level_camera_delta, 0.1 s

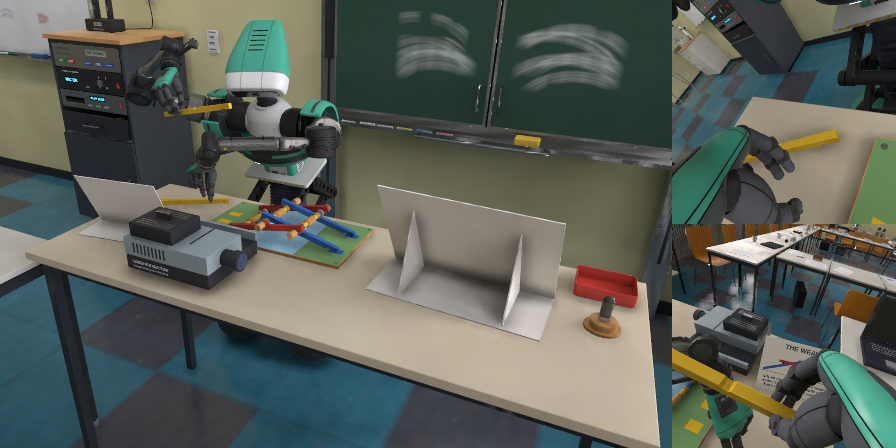R -478 405 1694, 37 91 -18, -42 -1 -91, 9, tips 15 34 124, 24 58 125, 6 58 125, -10 43 55, -22 42 51. L -397 665 1641, -1 100 0, 50 0 -87, 28, tips 15 -25 124, 24 -68 126, 6 -68 125, -10 -40 66, -22 -39 60. Base. Camera 715, 1 42 91, 100 -2 0

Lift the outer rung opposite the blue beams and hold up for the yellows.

R500500500500500500491t502519493i498490496m499493496r500500500l500500500 L544495470500481500501t500500500i500499500m500501500r500500500l500500500 B500500500
